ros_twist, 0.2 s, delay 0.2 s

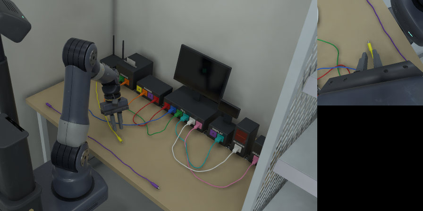R 358 63 858, -12 -36 -93, -95 31 0, 18. Base. Camera -528 -834 1969, 62 48 -61, 66 -75 8

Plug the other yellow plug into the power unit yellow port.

twist: {linear: {x: -0.013, y: -0.032, z: -0.085}, angular: {x: 0.00, y: 0.00, z: 0.00}}
gripper: {position: 0.018}
cmd_vel: {linear: {x: 0.000, y: 0.000}, angular: {z: 0.00}}
